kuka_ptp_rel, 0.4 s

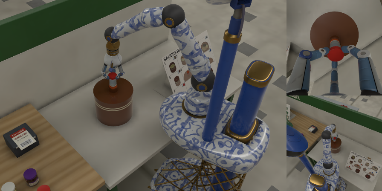R joints -18 23 -8 104 2 51 9, 506 88 281, 4 -2 -100, 100 1 4, 37, tips 0 -23 145, 26 15 146, -24 15 146. Torso joints 583. Base. Camera -305 1113 1381, 38 -62 -69, -84 -54 2

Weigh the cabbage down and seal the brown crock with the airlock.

GRIP(49.1)
SET_thumb({thumb_x 0.0, thumb_y -19.6, thumb_z 4.6})
SET_index({index_x 18.9, index_y 11.5, index_z 5.0})
SET_middle({middle_x -19.9, middle_y 11.4, middle_z 5.0})
